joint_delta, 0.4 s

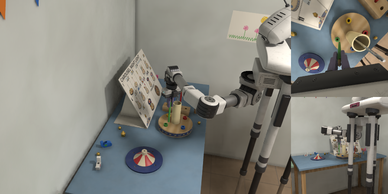R joints -57 97 84 117 81 92 -15, 671 -15 1003, 0 0 -100, -71 -71 0, 11. Torso joints 679. Base. Camera 508 1432 1912, 18 -84 -51, -97 -23 3

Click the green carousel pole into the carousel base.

R521492518473515491508489
